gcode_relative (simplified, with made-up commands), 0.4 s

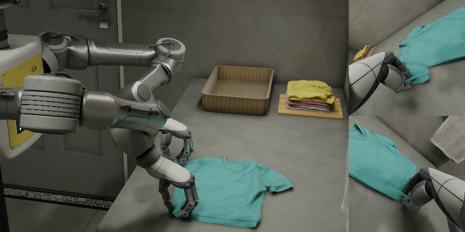R 578 -133 17, 3 0 -100, 100 -1 3, 13, tips 16 34 134, 25 63 135, 7 64 135, -11 63 131. L 521 111 17, 3 1 -100, -94 -35 -3, 12, tips 16 -34 135, 25 -62 136, 6 -63 135, -11 -61 131. Base. Camera 810 -1219 726, -20 90 -38, 98 22 0

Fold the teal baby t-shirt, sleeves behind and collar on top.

T1 G91 G1 X3.3 Y0.5 Z-0.6 A0.0 B0.0 C0.0 S1.0
T1 M100 (thumb) 0.8 5.1 0.0
T1 M100 (index) 0.0 -6.5 0.5
T1 M100 (middle) 0.0 -6.2 0.4
T1 M100 (ring) 0.0 -6.2 0.1
T2 G91 G1 X3.1 Y1.2 Z0.3 A0.0 B0.0 C0.0 S0.0
T2 M100 (thumb) 0.9 -6.9 -0.5
T2 M100 (index) 0.3 7.7 -0.7
T2 M100 (middle) 0.0 6.9 0.2
T2 M100 (ring) 0.0 6.3 -0.1
